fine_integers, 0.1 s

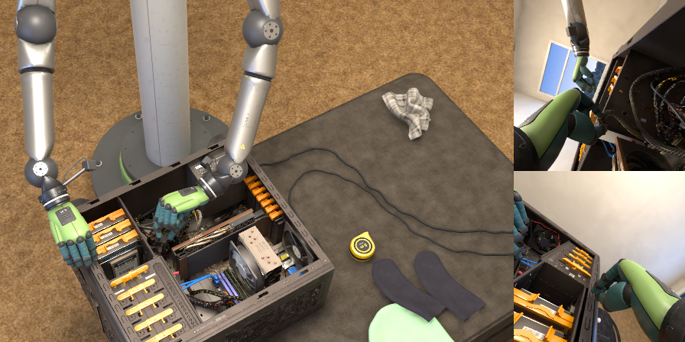R 704 -129 678, 37 24 -90, 78 44 44, 0, tips 11 46 120, 22 48 125, 3 54 126, -13 51 122, -27 53 110. L 622 33 644, 61 -31 -73, -11 88 -46, 4, tips 14 -33 124, 15 -61 125, 7 -45 63, -10 -43 56, -22 -41 51. Camera 1533 134 2211, -57 6 -82, 3 100 5
70371,-12887,67830,14383,24842,5991,0,1102,4623,12040,2227,4850,12508,348,5400,12632,-1251,5066,12154,-2718,5328,10951,62229,3342,64380,-3405,24442,-5554,436,1358,-3339,12369,1543,-6077,12539,682,-4475,6282,-996,-4310,5580,-2171,-4149,5101

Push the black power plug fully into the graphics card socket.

70369,-12912,67835,14383,24842,5993,0,1114,4603,12081,2290,4741,12512,397,5142,12500,-1250,5072,12153,-2711,5335,10950,62243,3232,64381,-3420,24435,-5567,559,1458,-3239,12369,1538,-6191,12548,679,-4485,6288,-1008,-4338,5559,-2102,-4062,5171
